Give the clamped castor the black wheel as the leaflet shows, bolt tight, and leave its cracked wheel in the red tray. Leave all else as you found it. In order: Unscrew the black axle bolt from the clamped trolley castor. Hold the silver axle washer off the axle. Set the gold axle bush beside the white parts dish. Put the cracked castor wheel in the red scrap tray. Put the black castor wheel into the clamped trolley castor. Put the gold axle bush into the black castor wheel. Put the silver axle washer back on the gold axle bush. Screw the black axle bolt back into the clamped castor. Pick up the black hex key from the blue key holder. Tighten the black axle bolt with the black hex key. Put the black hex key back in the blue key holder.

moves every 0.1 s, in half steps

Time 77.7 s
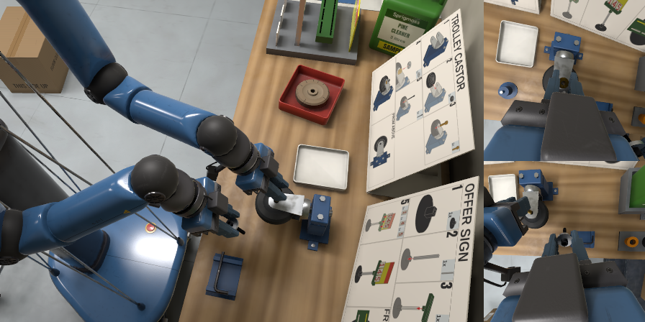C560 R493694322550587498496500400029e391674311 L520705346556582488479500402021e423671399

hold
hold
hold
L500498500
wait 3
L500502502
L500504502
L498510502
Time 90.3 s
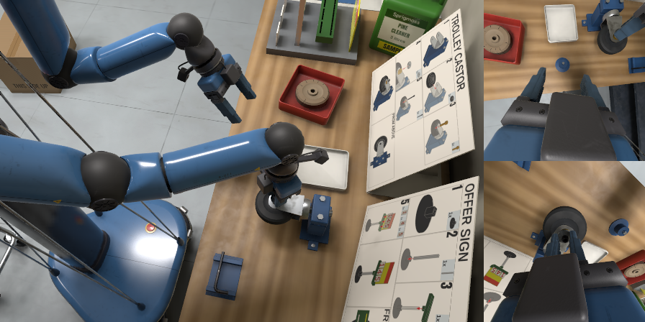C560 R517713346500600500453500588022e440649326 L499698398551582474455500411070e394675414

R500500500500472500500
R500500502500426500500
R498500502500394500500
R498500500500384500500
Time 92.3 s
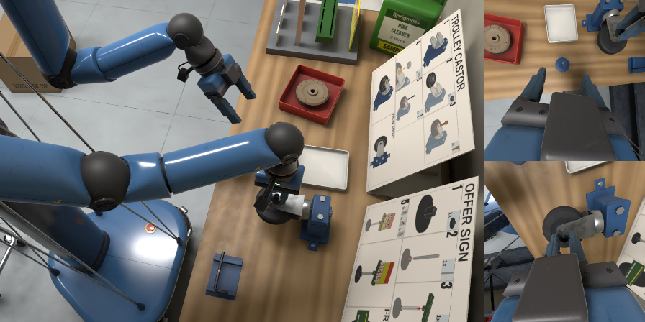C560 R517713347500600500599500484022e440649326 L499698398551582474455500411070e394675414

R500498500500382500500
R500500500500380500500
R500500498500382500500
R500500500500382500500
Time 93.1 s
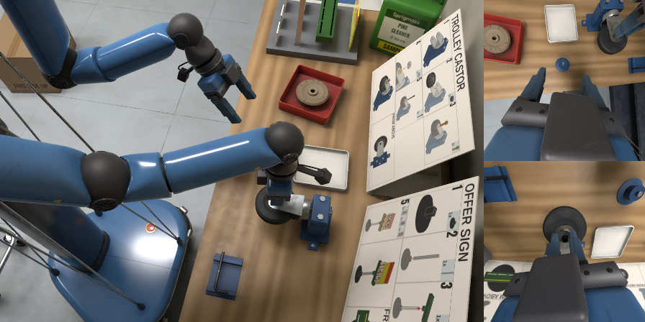C560 R517713347500600500501501600022e440648326 L499698398551582474455500411070e394675414

hold
hold
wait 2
R498500500500500500478
hold
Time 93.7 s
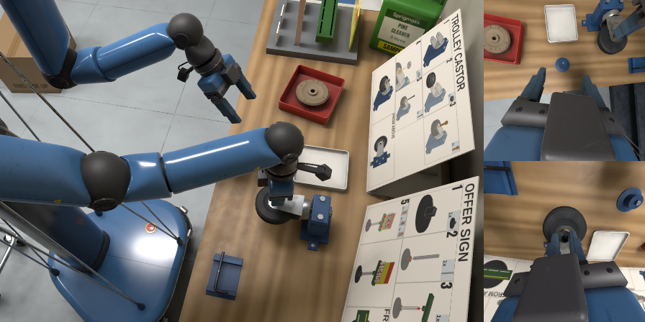C560 R517713347500600500497500600022e440649326 L499698398551582474455500411070e394675414

hold
R500498500
hold
hold
R500498498500526500500
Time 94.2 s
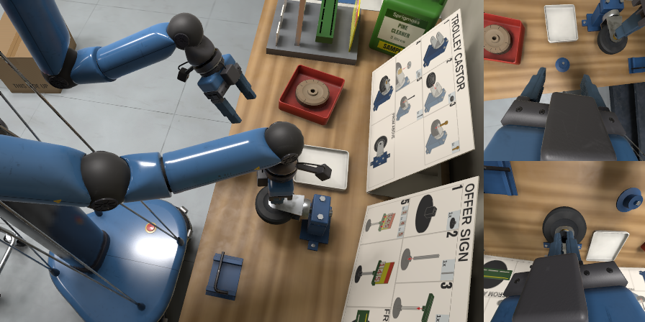C560 R517713347500600500497500600012e440649326 L499698398551582474455500411070e394675414

R500498498500574500500
R500498498500608500500
R500498498500618500500
R500498498500618500500
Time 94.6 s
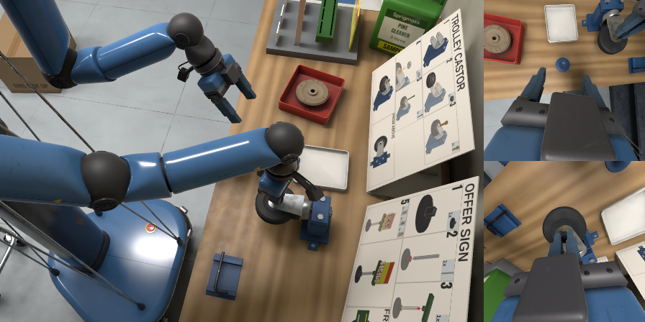C560 R517713347500600500562500578012e440649326 L499698398551582474455500411070e394675414

R500498498500618500500
R500498498500618500500
R500498498500618500500
R500498498498618500500
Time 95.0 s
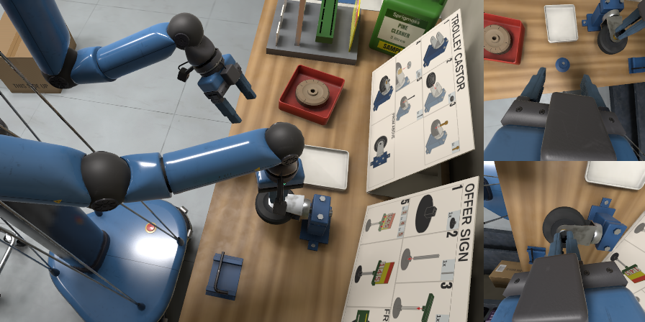C560 R517713347500600500600500501012e440649326 L499698398551582474455500411070e394675414

R500498498498618500500
R500498498500618500500
R500498498500618500500
R500498498500618500500
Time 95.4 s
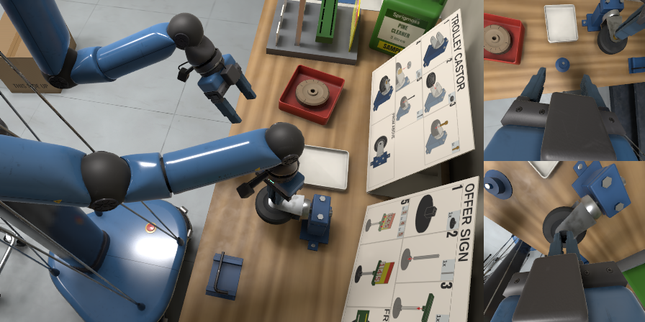C560 R517714347500600500563500422012e440649326 L499698398551582474455500411070e394675414

R500498498500618500500
R498498498498618500500
R498498498498618500500
R498498498500618500500
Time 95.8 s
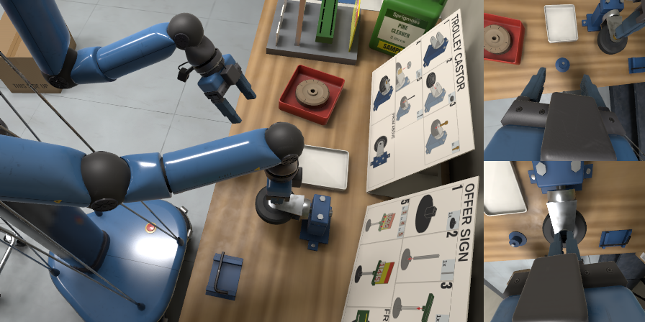C560 R517714347500600500478500402012e440649326 L499698398551582474455500411070e394675414

R498498498500618500500
R498498498500618500500
R500498500500618500500
R500498500500618500500
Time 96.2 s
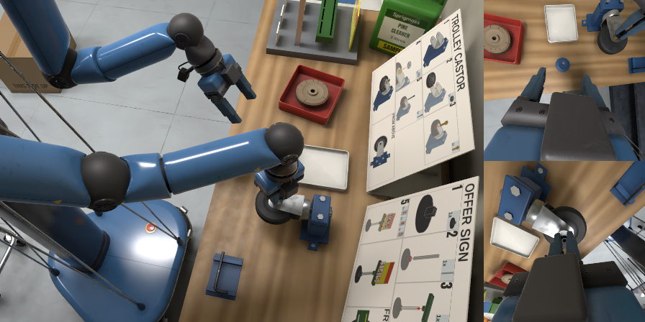C560 R517714347500600500410500456012e440649326 L499698398551582474455500411070e394675414

R500498500500618500500
R500498500500618500500
R500498500498618500500
R500498500498618500500
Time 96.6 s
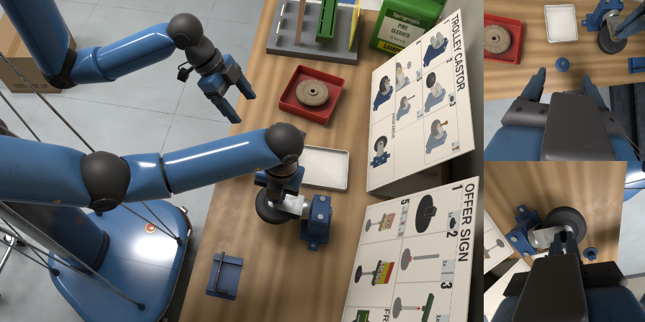C560 R517714347500600500409500542012e440648326 L499698398551582474455500411070e394675414

R500500500500620500500
R500498500500592498500
R500498498500544498500
hold
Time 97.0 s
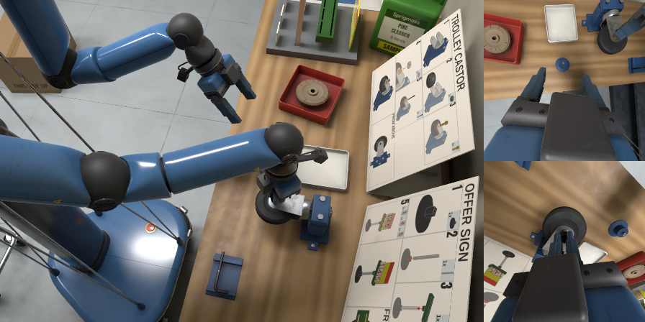C560 R517714347500600500453500588012e440649326 L499698398551582474455500411070e394675414

hold
R500498500500498500510
hold
R500498500500500500500
